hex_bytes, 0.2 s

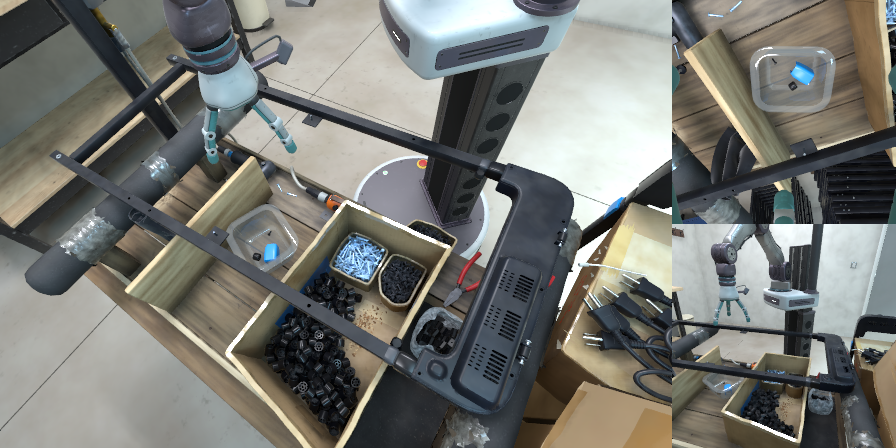R -171 356 367, 0 100 0, 7 0 -100, 119, tips 0 -69 123, 59 34 123, -60 35 123. Camera 659, -10 87 49, 99 11 0

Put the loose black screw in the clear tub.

done
